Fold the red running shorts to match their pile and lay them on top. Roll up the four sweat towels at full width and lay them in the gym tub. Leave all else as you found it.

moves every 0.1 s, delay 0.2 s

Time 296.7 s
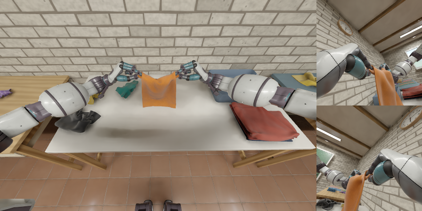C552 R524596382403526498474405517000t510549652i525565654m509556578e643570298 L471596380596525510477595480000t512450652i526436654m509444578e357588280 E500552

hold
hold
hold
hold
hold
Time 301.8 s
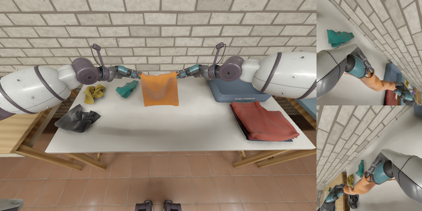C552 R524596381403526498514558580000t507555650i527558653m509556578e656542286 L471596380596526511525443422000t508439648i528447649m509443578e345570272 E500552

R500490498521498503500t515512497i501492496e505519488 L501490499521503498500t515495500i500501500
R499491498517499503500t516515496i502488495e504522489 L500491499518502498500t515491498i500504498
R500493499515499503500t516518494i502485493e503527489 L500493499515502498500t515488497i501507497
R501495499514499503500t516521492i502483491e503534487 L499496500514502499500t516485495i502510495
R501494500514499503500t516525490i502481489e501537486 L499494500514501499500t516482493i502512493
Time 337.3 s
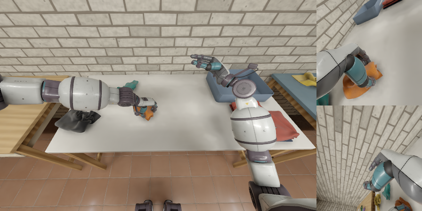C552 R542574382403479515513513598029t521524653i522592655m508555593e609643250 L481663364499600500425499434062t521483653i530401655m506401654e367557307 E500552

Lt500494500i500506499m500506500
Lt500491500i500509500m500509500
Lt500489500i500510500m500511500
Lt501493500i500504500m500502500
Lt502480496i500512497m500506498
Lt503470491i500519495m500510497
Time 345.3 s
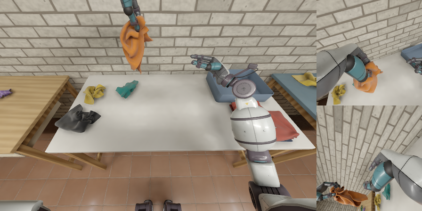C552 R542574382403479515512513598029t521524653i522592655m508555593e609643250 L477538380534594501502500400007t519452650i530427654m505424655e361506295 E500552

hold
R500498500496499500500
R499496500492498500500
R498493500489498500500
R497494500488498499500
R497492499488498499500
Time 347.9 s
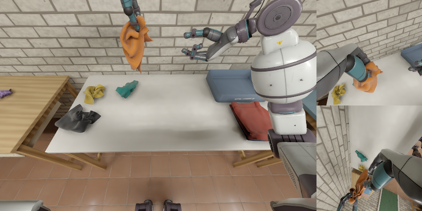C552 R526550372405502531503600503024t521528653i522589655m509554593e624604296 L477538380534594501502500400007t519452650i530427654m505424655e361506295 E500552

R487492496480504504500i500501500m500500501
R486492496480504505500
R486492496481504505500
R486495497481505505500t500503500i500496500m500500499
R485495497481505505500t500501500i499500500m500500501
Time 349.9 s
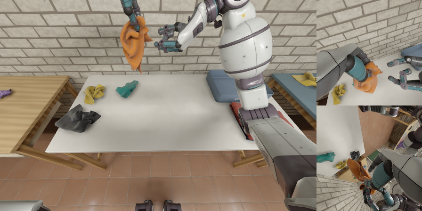C552 R500547374414521546470553421017t522532653i523585655m509554593e601600315 L477538380534594501502500400007t519452650i530427654m505424655e361506295 E500552

hold
hold
hold
hold
hold
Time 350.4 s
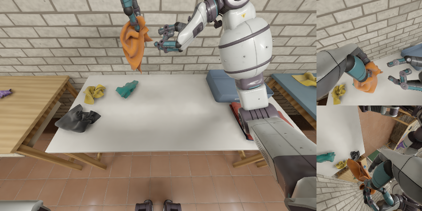C552 R500547374414521546470553421017t522532653i523585655m509554593e601600315 L477538380534594501502500400007t519452650i530427654m505424655e361506295 E500552

hold
hold
hold
hold
hold
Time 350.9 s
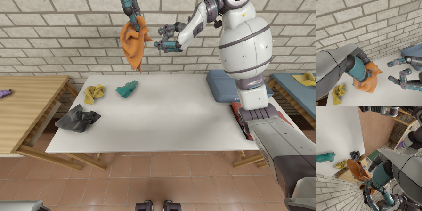C552 R500547374414521546470553421017t522532653i523585655m509554593e601600315 L477538380534594501502500400007t519452650i530427654m505424655e361506295 E500552

hold
hold
hold
hold
hold
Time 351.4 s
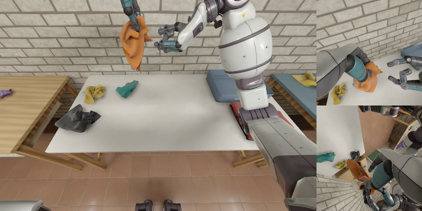C552 R500547374414521546470553421017t522532653i523585655m509554593e601600315 L477538380534594501502500400007t519452650i530427654m505424655e361506295 E500552

hold
hold
hold
hold
hold
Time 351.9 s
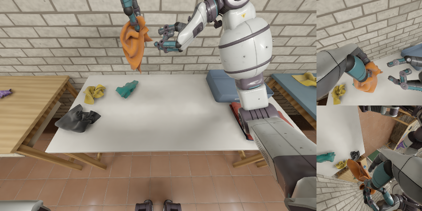C552 R500547374414521546470553421017t522532653i523585655m509554593e601600315 L477538380534594501502500400007t519452650i530427654m505424655e361506295 E500552

R497501501
R493502503t500501500i500499500
R489503505t500504499i500497499m500500499
R486503506t500502500i500499500m499500500
R484503507t500502500i500499500m499500500
R485504507t500506499i500494499m500500498
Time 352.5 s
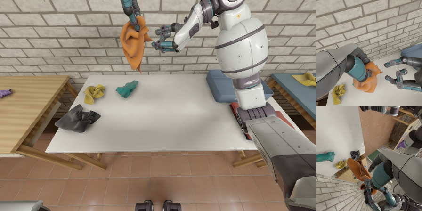C552 R496548376414521546470553420015t522534653i523583654m509554592e599600316 L477538380534594501502500400007t519452650i530427654m505424655e361506295 E500552

R488503505t500499500i500499500m501500500
R492502503t500504499i500496499m501500500
R496501502t500497501i500503501m500500502e494503501
hold
hold
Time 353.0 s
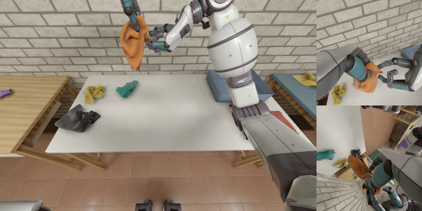C552 R490549378414521546470553421010t522537653i523580654m509554592e595600318 L477538380534594501502500400007t519452650i530427654m505424655e361506295 E500552

hold
Rt500503500i500498500
Rt500506500i500495500
Rt500506500
Ri500495500
Rt500503499i500497499m500500499
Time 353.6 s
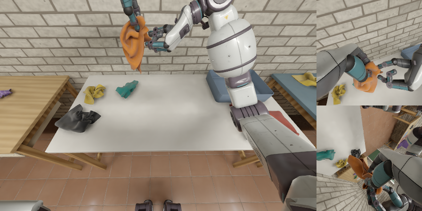C552 R490549378414521546470553421007t522539654i523579655m509554593e594601318 L477538380534594501502500400007t519452650i530427654m505424655e361506295 E500552

Rt500506498i501494498m500500496
Rt499502500i500498500m500501500
Rt499502501i500499501m500500501
Rt500501501i500499501
Rt500504500i500496500
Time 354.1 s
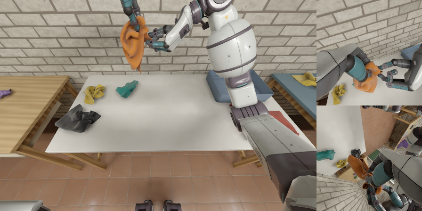C552 R490549378414521546470553421000t521544653i524574654m509555592e594601318 L477538380534594501502500400007t519452650i530427654m505424655e361506295 E500552

Rt500505500i500495500
Rt500505500i501496500
Rt500505500i501495500
Rt500506500i501494500
Rt500507499
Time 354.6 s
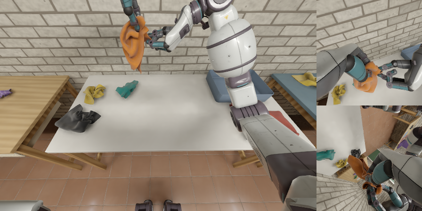C552 R490549378414521546470553421000t521548654i524570655m509554593e594601318 L477538380534594501502500400007t519452650i530427654m505424655e361506295 E500552

Rt500508499i501492498
Rt500508498m500500499
Rt501511497i502489497m500500496
hold
Rm500500496
Rt500512497i501489497m500500496
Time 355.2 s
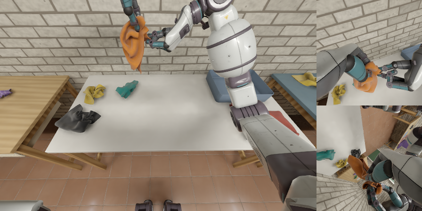C552 R490549378414521546470553421000t521549655i525569656m509554590e594601318 L477538380534594501502500400007t519452650i530427654m505424655e361506295 E500552

Rm500500496
Rt500512496m500500496
Rm500500496
Rm500500496
Rm500501497
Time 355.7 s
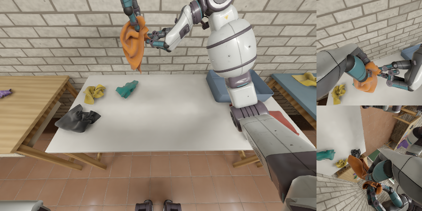C552 R490549378414521546470553421000t521549655i524568656m509555584e594601318 L477538380534594501502500400007t519452650i530427654m505424655e361506295 E500552

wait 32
Lt505478492i500518493m501511495
Lt504491498i500508497m501506498
Lt502505502i500498500m500499499
Lt501510502i499494500m500497499
Lt501510501i500494500
Lt501508501i500495500
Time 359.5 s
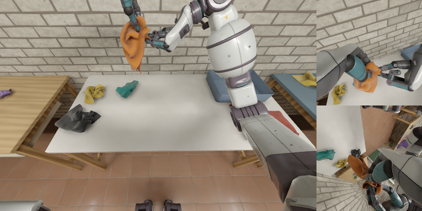C552 R490549378414521546470553421000t521548655i524568656m509556581e594601318 L477538380534594501502500400010t520455652i530426654m506423655e361506295 E500552

Li500499501
Lt500500501i500501500
Lt500503500i500497500m500496501
Lt500503500i500495500m500494501
hold
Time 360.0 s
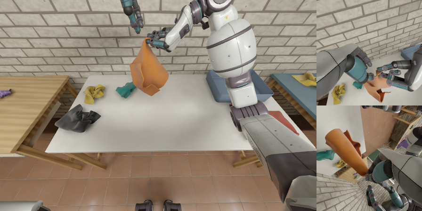C552 R490549378414521546470553421000t521548655i524568656m509556581e594601318 L477538380534594501502500400025t522466654i530420655m506420654e361506295 E500552

hold
hold
hold
L499499500t500502500i500498500m500499500
L498497500t500505500i500495500m500495500
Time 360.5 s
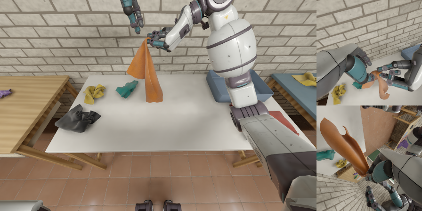C552 R490549378414521546470553421000t521548655i524568656m509556581e594601318 L477538380534594501502500400033t521469654i530415655m506414655e361506295 E500552

L495494500t500502500i500498500m500499500
L492490500t500504500i500497500m500497500
L488485500t500501500i500499500m500500499
L483481500t500504500i500496500m500496500
L478480500t500501500i500499500m500499500
